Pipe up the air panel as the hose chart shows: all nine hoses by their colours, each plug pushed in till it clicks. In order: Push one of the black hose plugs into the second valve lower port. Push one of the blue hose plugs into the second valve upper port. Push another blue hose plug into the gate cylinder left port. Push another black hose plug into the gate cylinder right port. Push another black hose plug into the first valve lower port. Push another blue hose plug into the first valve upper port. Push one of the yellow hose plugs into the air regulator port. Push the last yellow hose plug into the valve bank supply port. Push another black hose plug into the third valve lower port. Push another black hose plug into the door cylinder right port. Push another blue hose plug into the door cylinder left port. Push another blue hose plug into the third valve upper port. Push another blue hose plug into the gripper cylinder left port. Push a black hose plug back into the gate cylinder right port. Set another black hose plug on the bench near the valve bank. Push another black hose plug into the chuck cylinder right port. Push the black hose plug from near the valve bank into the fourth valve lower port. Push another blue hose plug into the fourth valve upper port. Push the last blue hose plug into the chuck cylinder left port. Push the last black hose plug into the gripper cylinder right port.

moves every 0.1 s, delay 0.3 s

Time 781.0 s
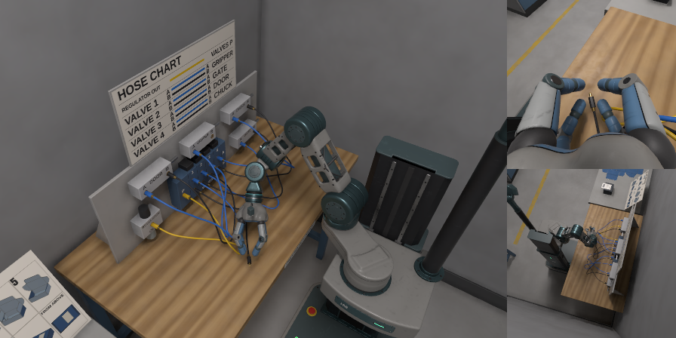C543 R502770435493569428435552555038t500472657i528500658m500529657r472500657e542669473

hold
hold
R500507499501497500500i499500500
R499514499501495500500t500504499i494500498m500494498r505500498
R498518499501495500500t500501500i499500500m500499500r501500500e490514505
R499518500501496500500t500504499i494500498m500494498r506500498e491514505
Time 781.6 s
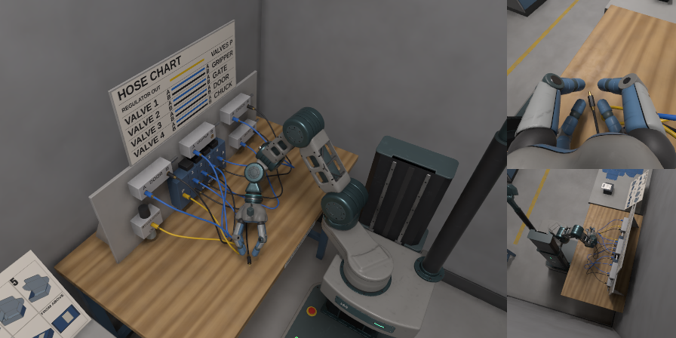C543 R502772435495569428433551554038t500472657i528500658m500529657r472500657e541670473

R501514500t500499501i502500501m500501501r499500501
R499509499
R499506500
R500505501
Rm500502501
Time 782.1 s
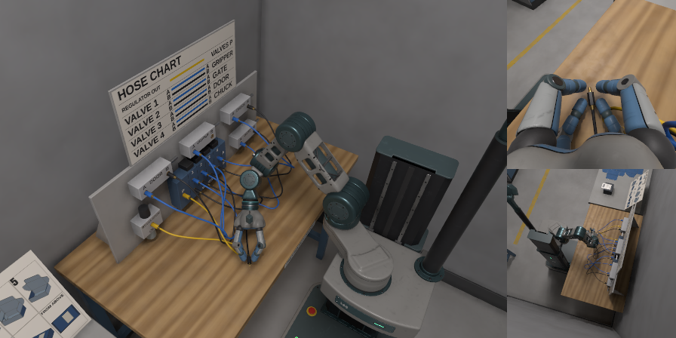C543 R502779435498569428431551551033t500473658i526500657m500526657r474500657e536675475

R500504500
Rm500505502r496500502
Rt500506500i495500500m500499502r501500502
R501504500m500498502
Rt500506499i489500499m500493501r507500501
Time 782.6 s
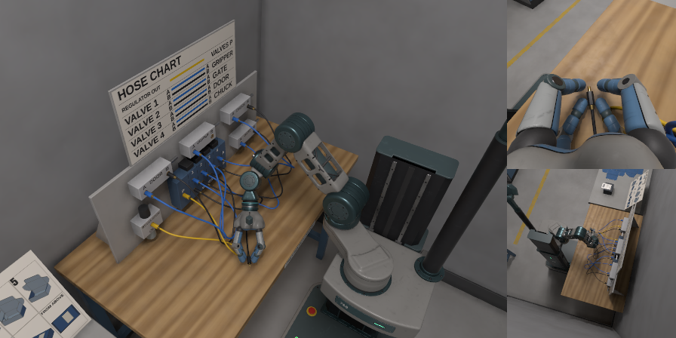C543 R502780435498570428430550551031t500473658i527500658m500523656r477500656e536676476

R501505499t500506500i494500500m500503501r497500501
Rt500506500i495500500
R500505498t500502499i497500499m500496499r504500499
Rt500509495i485500493m500483494r516500494
Rt500515490i475500484m500472486r527500486
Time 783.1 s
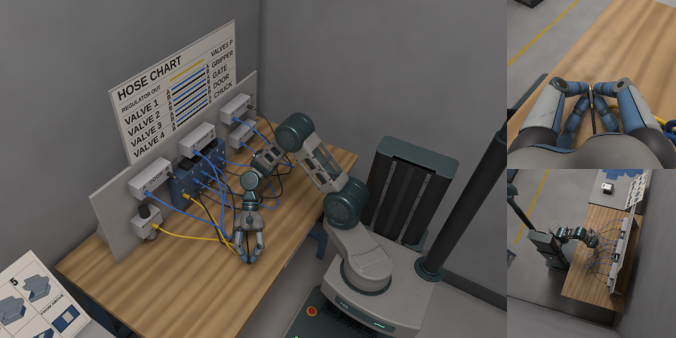C543 R502780435497570428430550551018t500482658i518500657m500520656r480500656e536676476

Rt500518488i472500480m500466479r533500479
R500501498t500513491i479500484m500468479r532500480
R500496498t500513492m500468479
R500487498t500514492i478500484m500466477r534500478
R501479500t500515491i477500483m500465476r535500477
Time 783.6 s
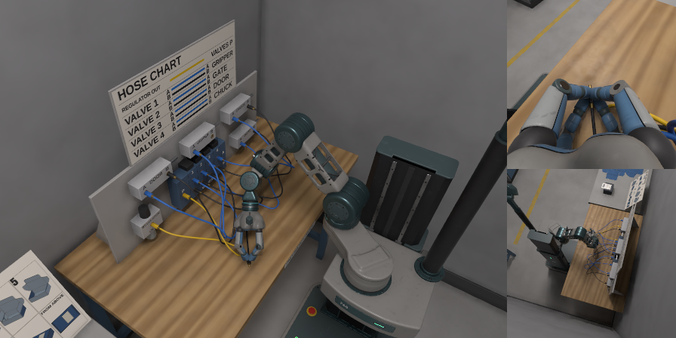C543 R502780435498570428431550551009t500490653i507500652m500518657r482500656e536676476

R501477500
R500480500t500514491i478500484r534500477
R499488500m500466477
Rt500514492i479500485r533500478
Rm500467478
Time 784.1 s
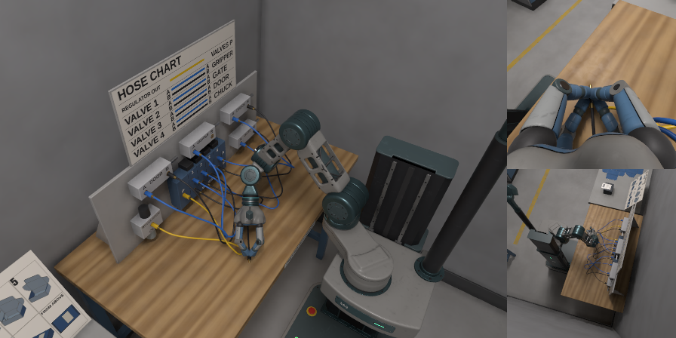C543 R502771435498570429431550552009t500490653i507500652m500517657r482500657e540670473

hold
Rt500513492
Ri480500485m500468479r532500479
Ri480500486
Ri481500487m500468480r531500480
Rt500512492i481500486m500469480
Rt500512493
Ri481500487
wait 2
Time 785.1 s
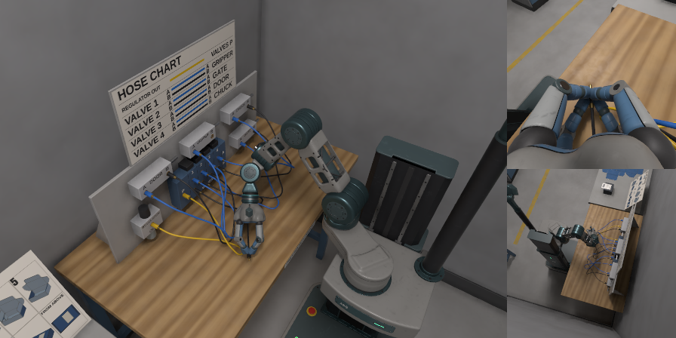C543 R502770435498570428431551551009t500489653i507500652m500518657r482500657e540670473

hold
Rm500469480r530500481
hold
Ri482500487
Rm500469481
hold
hold
hold
Rt500511493m500470480
Rm500470481
Ri482500488r529500482
hold
Rt500512493i482500487r530500481
Rm500470480
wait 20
R499499493500502500500
R497497485500504500500
R496495475500506500500
R493493469500508500500
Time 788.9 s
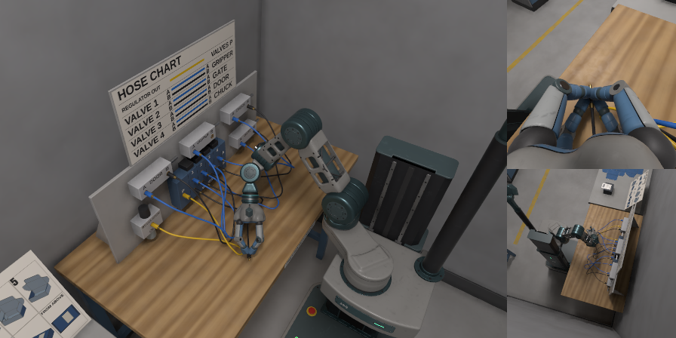C543 R502770435497570428431551552009t500489653i507500652m500518657r482500657e540670472

R488492470501510500500
R482491474501511500500m500470481
R476490479501512500500
R472490482502512500500
R470491485502512500500
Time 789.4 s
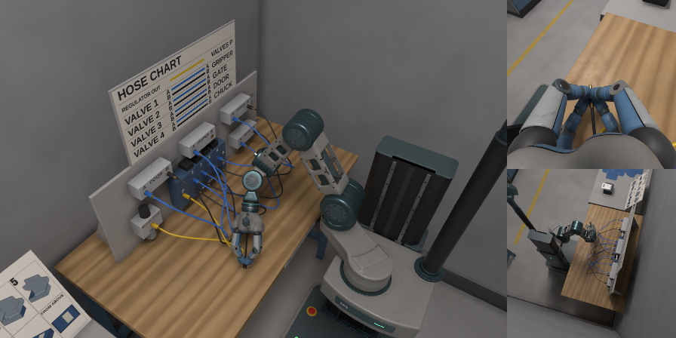C543 R497767421487570430439550561009t500489653i507500652m500517657r482500657e540664462

R470494489503512499500
R471500497504511498500
R473506503505510498500
R481511504505507499500e492504495
R489514503504504499500m500474483r525500484
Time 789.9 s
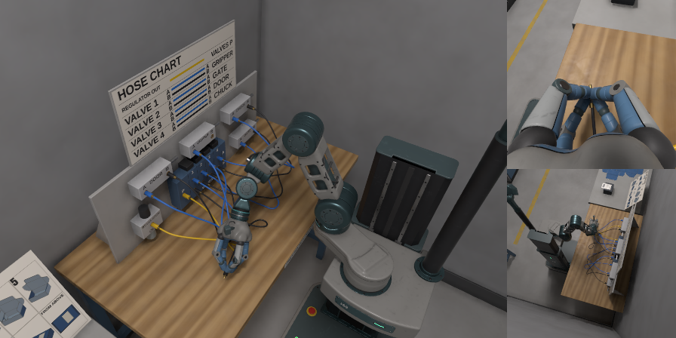C543 R481763413474574437455548575009t500489653i507500652m500517657r482500657e538660452

R496516502503501499500t500511494i483500488m500474483
R498516501503500499500m500474483r524500485
R500517500503500499500i484500489m500474483r523500485
R500516500t500510494m500474483r522500486
R500515501502500499500i485500490m500475484r520500487
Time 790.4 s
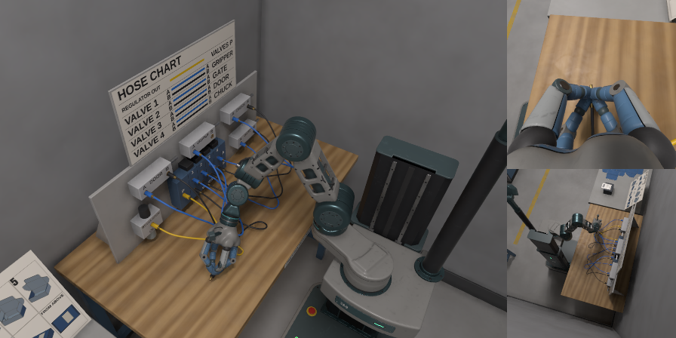C543 R473771415472579445463544582007t500489653i507500652m500515657r487500655e532663451

R499512501t500509495i486500490m500475484r519500488
R500507500t500503497i493500495m500483489r511500492
R500503500501500500500t500491502i509500502m500499497r496500500
Rt500484504i520500505m500511500r485500503
R500499499t500485504i520500505m500513501r483500504
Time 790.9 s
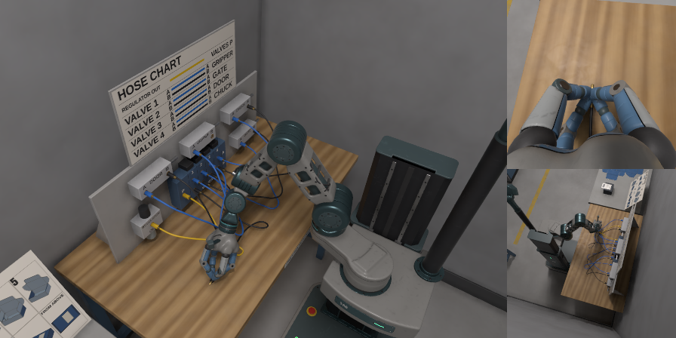C543 R473778416473581448464542583008t500489653i507500652m500516657r488500654e527666451

R501497500m500513502r486500503
R501494500m500506501r494500501
R501488502499499500500
R501483503499497500500
R502483505498495501500
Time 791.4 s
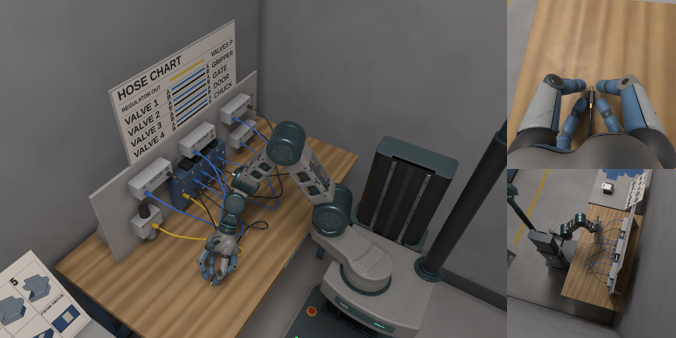C543 R473777416473581448464541584037t500472657i528500657m500529657r471500658e528665450

R502486504497495501500
R501492503498497501500
hold
R500500500
hold
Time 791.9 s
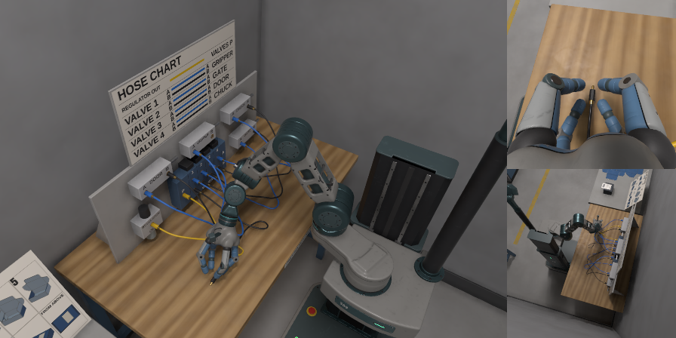C543 R474770417475579444458543580038t500472657i528500658m500529657r471500658e532663452

hold
hold
R501507500500504500500
R501515501499507500500
R501519502499508501500
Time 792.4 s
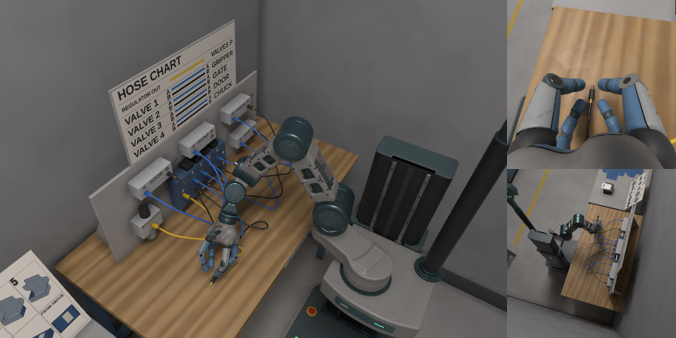C543 R474769418475579444458543580038t500472657i528500658m500529657r471500658e532663452

R501519502499507501500
R501515501
R501511500500501500500
R500507500
R500506500
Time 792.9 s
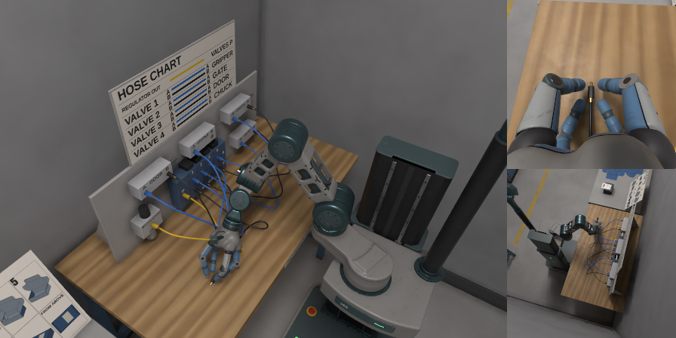C543 R475779418468578446466544583038t500472657i529500658m500529657r471500658e528667454

R500506500
hold
R500505499m500504502r495500502
Rm500505503
Rm500506503r493500503
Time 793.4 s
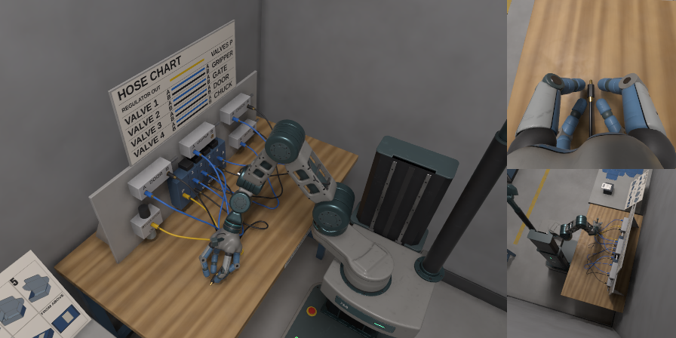C543 R475780418468578446466544583034t500472657i529500658m500525656r475500656e527668454

Rm500507503
Rt500506500i494500500m500500503r500500503
R500505499t500503500i496500499m500501501r499500501
R500506499t500509496i486500494m500490496r510500496
R500506499t500516492i475500487m500478489r521500489
Rt500517492i474500487m500477488r523500488
R500501499t500515493i478500487m500477486r523500486
Rt500513493i478500486m500474483r527500483
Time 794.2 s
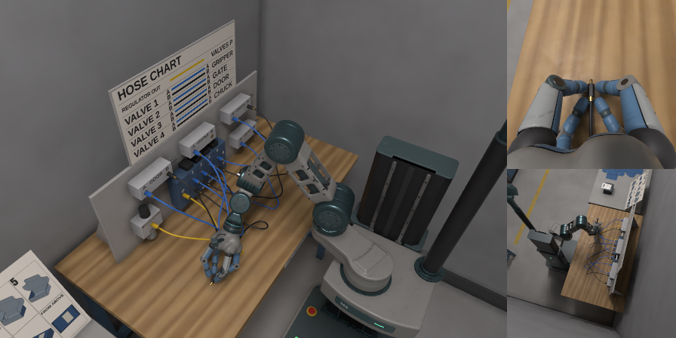C543 R475781418468578446467544583014t500483654i515500652m500516653r484500653e526668455

Ri478500485m500473482r527500482
hold
R500501500t500512493r528500482
R500500500
R500496500
R500491500t500513493i478500485
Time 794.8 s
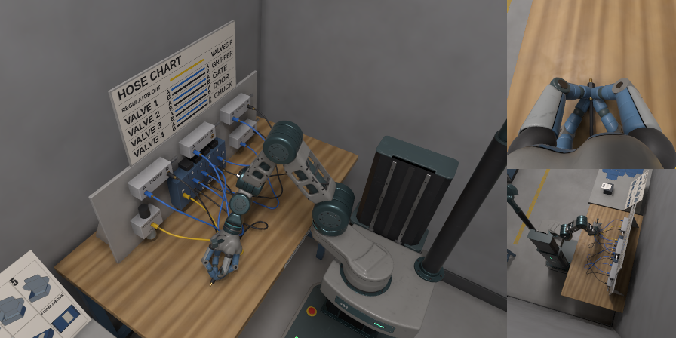C543 R475781418468578446467544583006t500489652i510500651m500514653r485500653e526669455

R503482499497500502500r528500481
R506475498494500504500m500472482
R508475498492500505500t500513492i477500484m500472481
R508480497492500504500r529500481
R504489498495500502500
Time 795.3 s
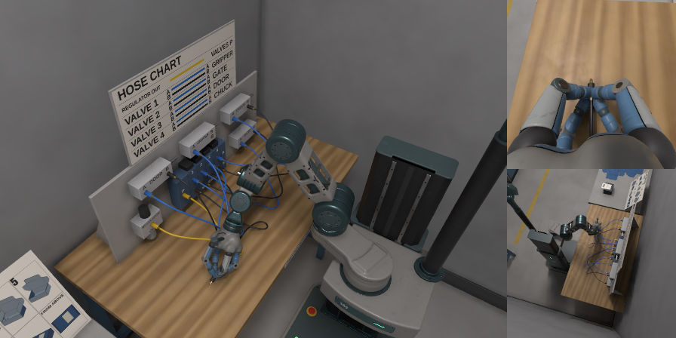C543 R476774418466575443465547581006t500489652i510500651m500514653r485500654e531665455

R501496500498500501500
Rm500472480r529500480
Rt500506497i486500491m500479487r522500486
Rt500505498i489500493m500482489r519500489
hold
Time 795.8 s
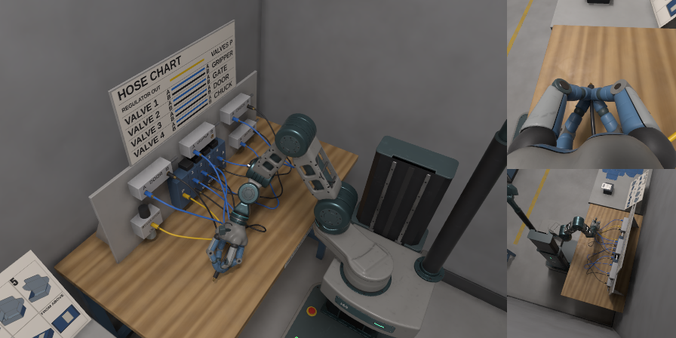C543 R478768417463569438463551578002t500491651i506500650m500513653r486500654e534664458

Rm500481489
Ri487500492r520500488
Rt500508496m500480488
hold
Re493498496
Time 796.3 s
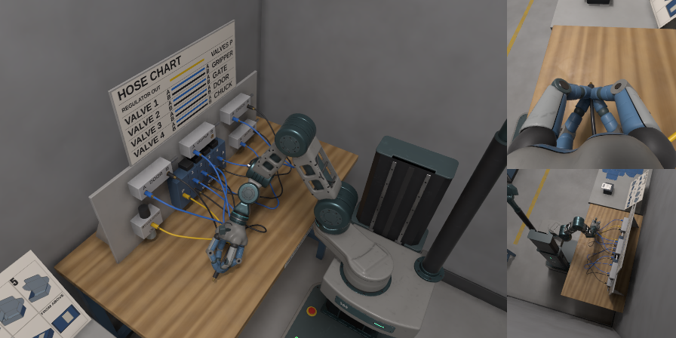C543 R478769417463569437463551578005t500489652i508500651m500514654r486500654e534664458

hold
Rt500509495i485500490m500478486r522500486e493498494
R501500500t500508496i486500492m500480488r521500488e493498493
Rt500509495i485500490m500478486r522500486e494499492
Rr523500486
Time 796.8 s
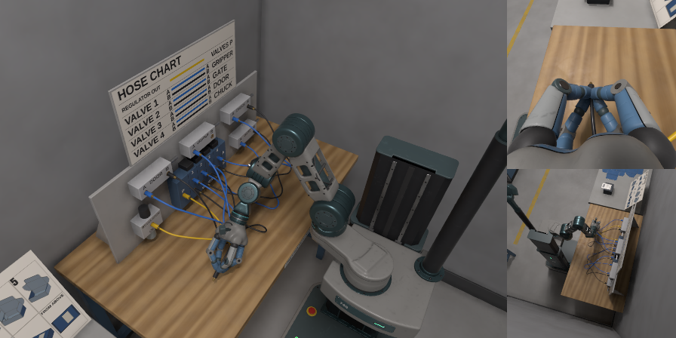C543 R478769417463569437463551578005t500489653i508500651m500514654r486500655e532663456

Rt500508496i486500492m500480488r521500488e497500492
Re497500490
Rt500509495i484500490m500478486r523500486e497500489
Rt500510494r523500485e498501490
Rt500509495i486500491m500479487r522500487e499501490
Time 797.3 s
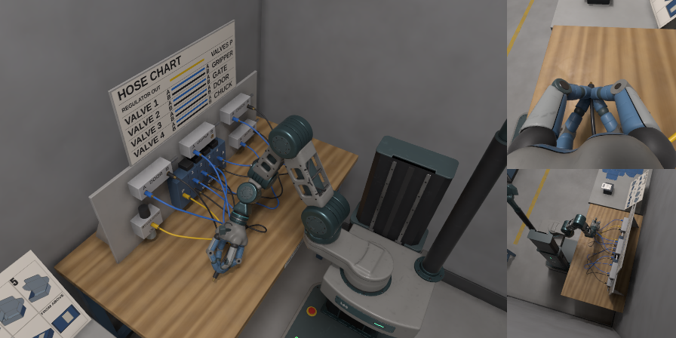C543 R478769417463568437463551578005t500489653i508500652m500514655r486500655e530663452

Re499502489
Re499502488
Re500503488
Re501504488
Re501504487
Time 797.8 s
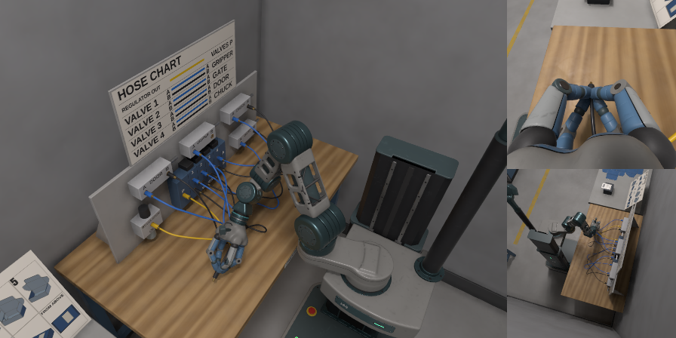C543 R478769417463568437463551578005t500490653i508500652m500514655r486500655e529663447

Re501505487
Re502505487
Re503507486
Re503507487
Re503508488
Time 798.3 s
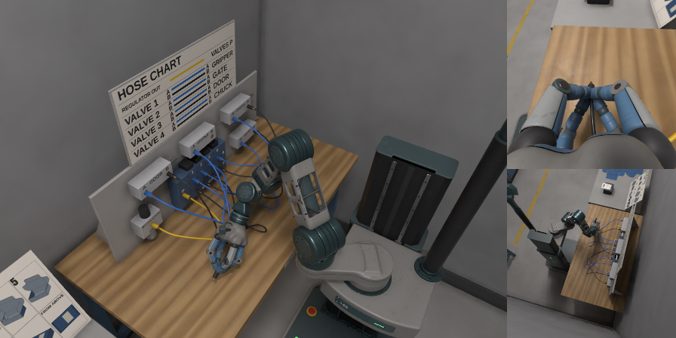C543 R478769417463568437463551578005t500490653i508500652m500514655r486500655e530666440

R501499499e504508488
R508498498500502500500
R518495496500504500500
R531490496500507500500
R539486496500510500500
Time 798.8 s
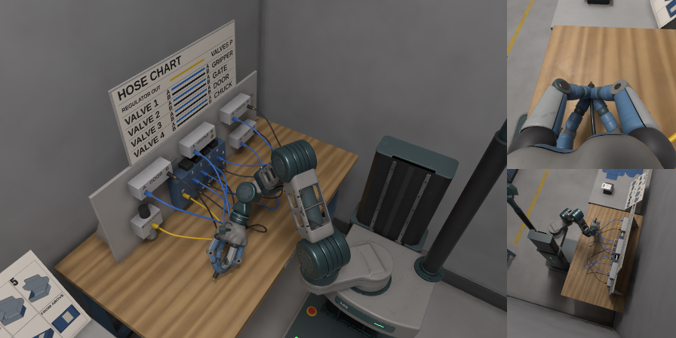C543 R479768416462568438464551578005t500490653i508500652m500514655r486500655e533669434

R539479502500513500500t500510495i484500490m500477486r523500485e537482470
R534472512499515500500t500512493i481500487m500474483r526500482e536485467
R529467519499517500500t500514491i478500484m500471479r530500479e530486469
R526464525499518500500t500515490i476500482m500469478r531500477e523487471
R523464527499518500500e515489475
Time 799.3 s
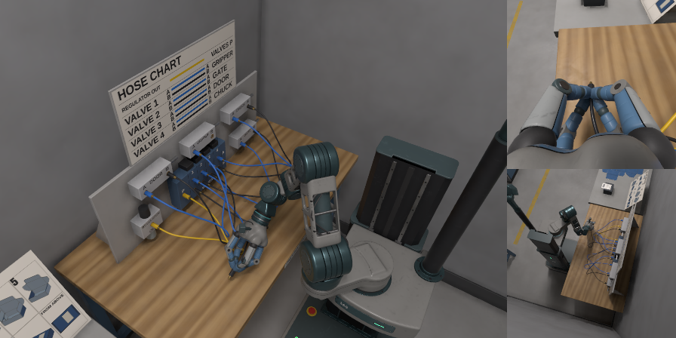C543 R496761417451568446478551583005t500490653i508500652m500514655r486500655e550660421

R520465528499518500500e508492480
R515468531499518501500
R510470534499518501500
R506472536499518501500
R504474537499519502500
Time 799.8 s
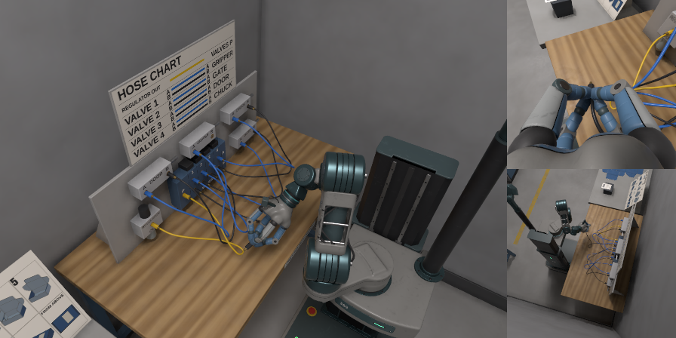C543 R509740433434567467510552585004t500490653i508500652m500513655r486500655e557654408

R504474538499519502500
R503474538499518502500
R501475539500518502500
R498478541500519502500
R495481544501518503500
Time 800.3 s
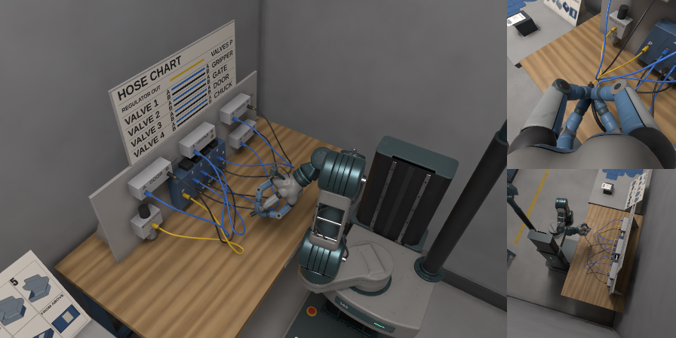C543 R511727451426566488534553577004t500490653i508500652m500513655r486500655e555653408

R492483547501518504500
R490485548501518504500
R488486548501518503500
R485488548502517503500
R482492546502516503500
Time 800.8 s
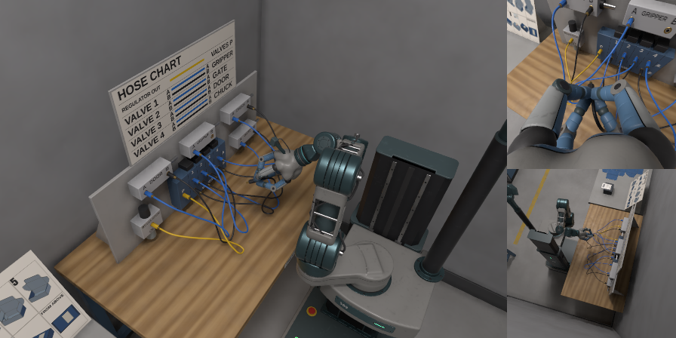C543 R508716477423562515557555561004t500490653i508500652m500513655r486500655e554653411

R476498544502514503500
R470504542502512503500
R466507539503511503500
R467508536503510503500
R470508529502507502500
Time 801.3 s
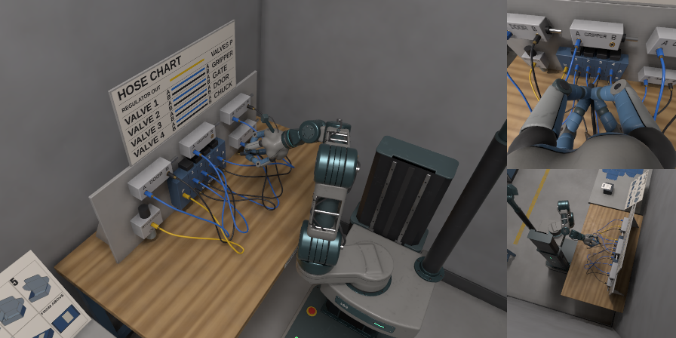C543 R499713500426558534567558546004t500490653i508500652m500513655r486500655e553653417

R474508523501505501500
R481506515
R487504507
R494502503
R498501501501500500500
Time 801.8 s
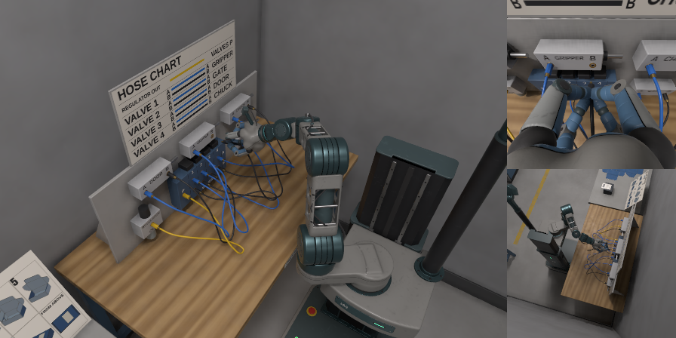C543 R482717517430555545571559538004t500490653i508500652m500513655r486500655e549656427

hold
hold
hold
hold
R499500500502500503500
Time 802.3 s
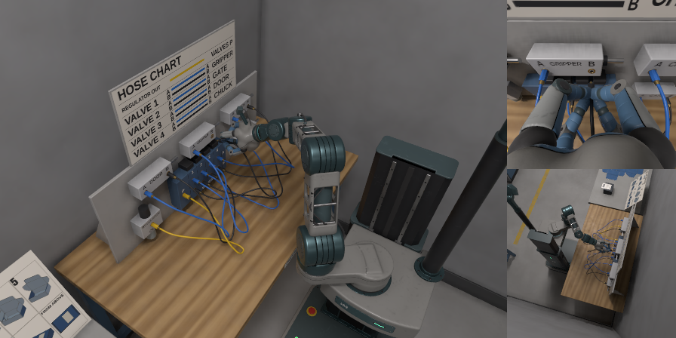C543 R481718518430555545571559539004t500490653i508500652m500513655r486500655e548656428

R499501500504501506500
R498503500506502509500
R498503501507502511500
R497504502507501511500
R496503503507501510500
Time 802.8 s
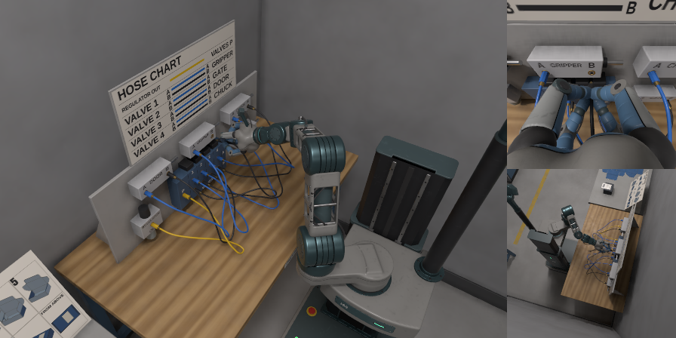C543 R480718518426546549567562541004t500490653i508500652m500513655r486500655e548657428

R496502503505501507500
R497501501503500504500
hold
hold
R500500500
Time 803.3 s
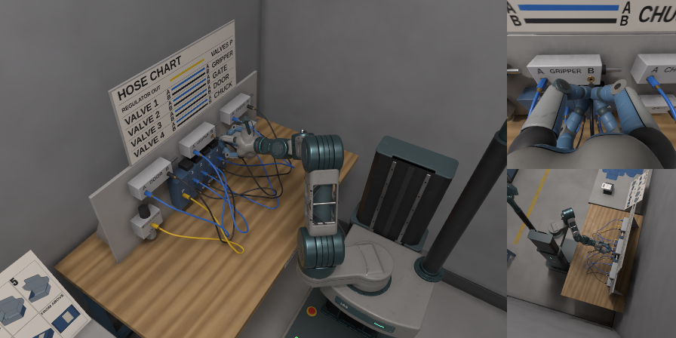C543 R478719519421529554557567547004t500490653i508500652m500513655r486500655e549660433

hold
hold
hold
R499500501500500501500
R498500502501501502500
R497501502
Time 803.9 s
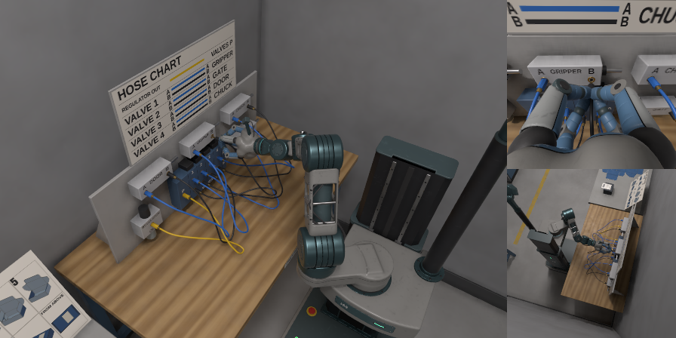C543 R478719519421529554557567547004t500490653i508500652m500513655r486500655e549660433

R496501501501500501500
R496500503
R496500503
R497500502
R498500501
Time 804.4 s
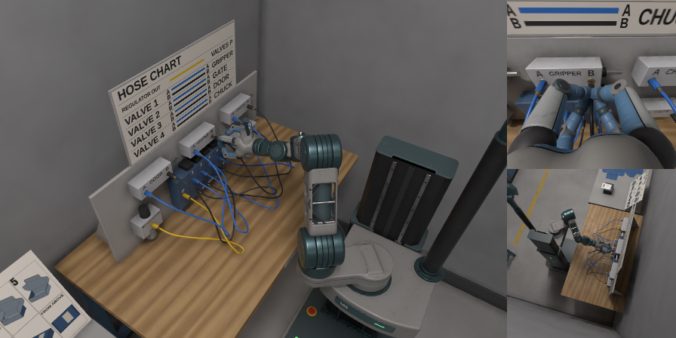C543 R477719520421526555556568548004t500490653i508500652m500513655r486500655e548661435

hold
hold
R496501502
R494501504
R492500505
R490500505
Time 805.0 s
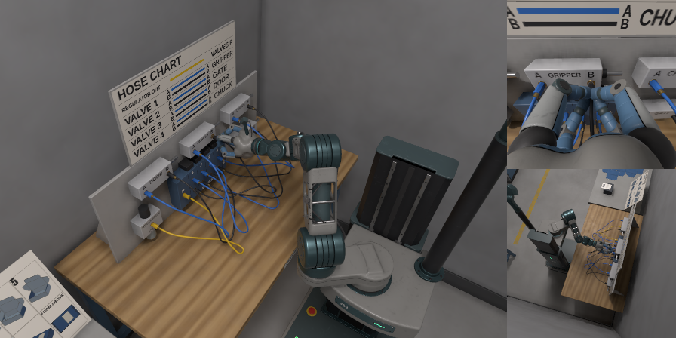C543 R475719521421526555556568548004t500490652i508500652m500513655r486500655e547661436

R490501505
hold
Ri477500483
R494501503
R496501501
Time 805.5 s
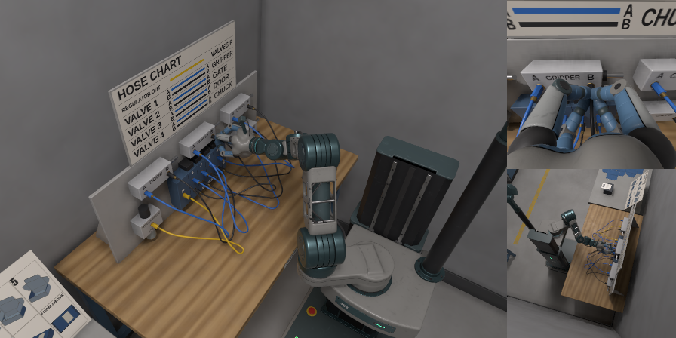C543 R474719522421527555556568547004t500490652i507500651m500513655r486500655e547661437

R498500500
R499500500
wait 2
R499500499t500512493i480500486m500473481r527500481
R500500499t500500499i495500496m500489492r512500492
Rt500487504i514500504m500508501r493500500
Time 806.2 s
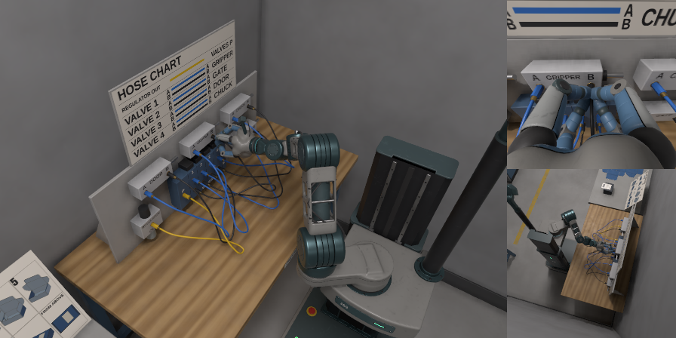C543 R474719522421526555556568548004t500490652i508500652m500513655r486500655e547661436

Rt500482505i520500506m500515503r485500503
Ri520500506m500516503r484500503
R501498500i512500503r489500502
R502494499i504500501m500504500r496500500
R504490498499500498500i501500500
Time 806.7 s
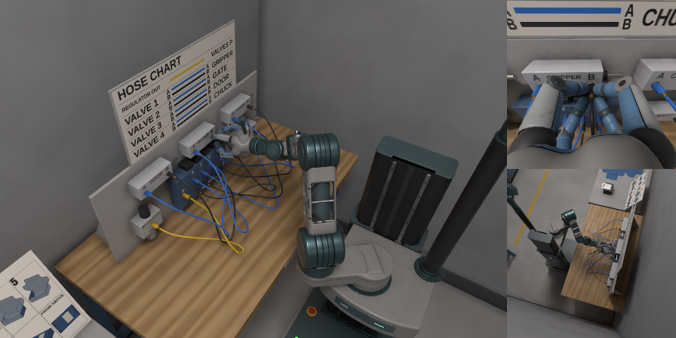C543 R474719522421526555556568548035t500473657i526500657m500527657r473500657e547661436

R508485495497500497500m500499500r501500500
R515481491496499495500
R526482485496498493500
R536484480495498492500
R542489477494498492500
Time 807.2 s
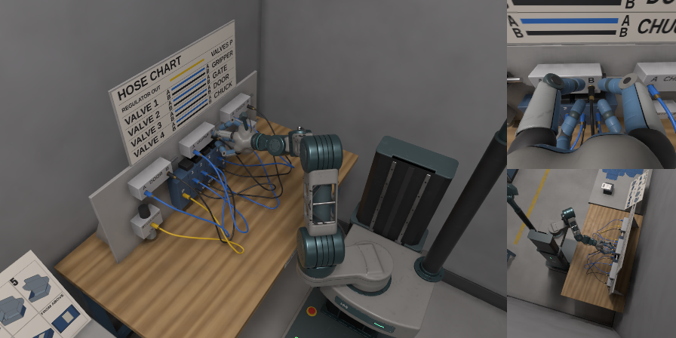C543 R479712518422533553559567546038t500472658i529500657m500529657r471500657e549658430

R546495476494498492500
R547500475494499492500
R547502475495499491500
R543502477495499492500
R537502481495499493500
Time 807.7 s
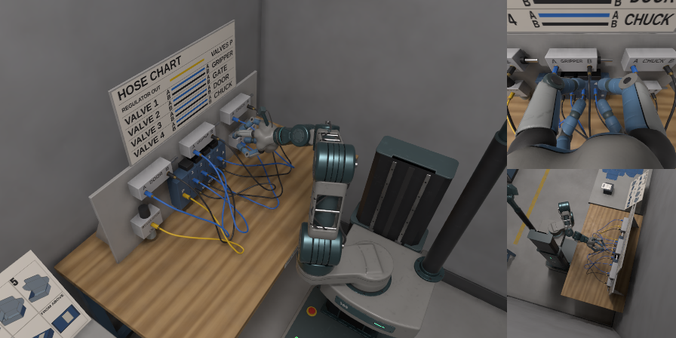C543 R501709507426547548567562541038t500472658i529500657m500529658r472500657e553653415

R524502488
R511501494498499498500
R504500498
R501500500499500499500
hold
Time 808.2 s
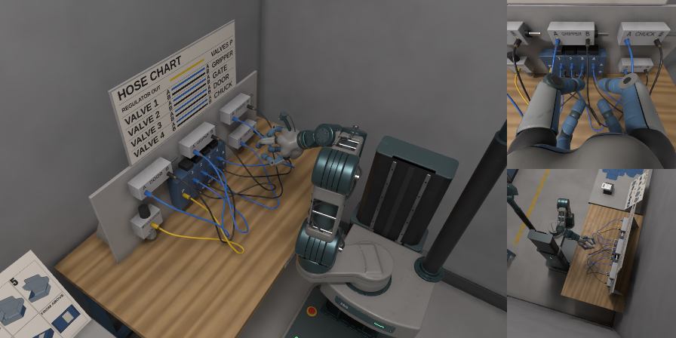C543 R517710498431557545572558538038t500472658i529500657m500529658r472500657e552652410

hold
hold
hold
hold
hold
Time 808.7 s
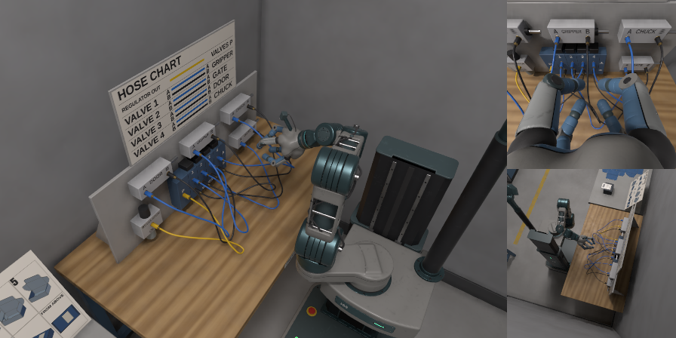C543 R517710498431558544573558537038t500472658i529500657m500529658r472500657e552652410

hold
hold
hold
hold
hold
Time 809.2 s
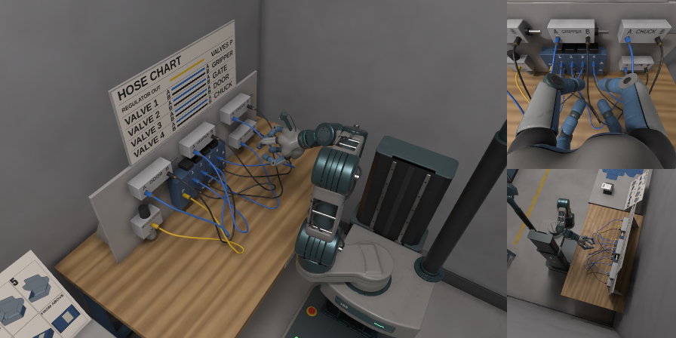C543 R517710498431558544573558537038t500472658i529500657m500529658r472500657e552652410

done
